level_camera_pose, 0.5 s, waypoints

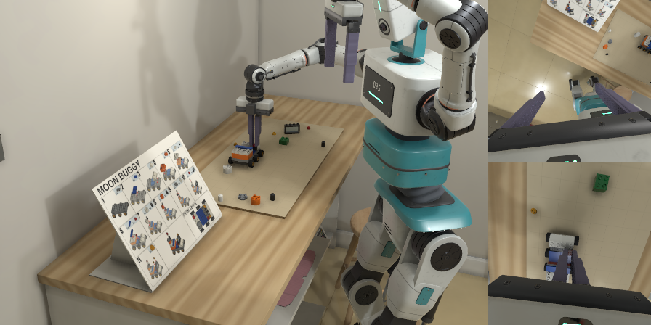R 40 844 2005, 0 100 0, 92 0 -39, 10. L 229 393 1387, 0 100 0, -19 0 98, 128. Base. Camera 923, 0 42 91, 100 0 0
R510711751500600500592500461010 L557598597500600500481500598128 B500500500

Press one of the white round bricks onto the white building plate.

R509708749500600500595500468017
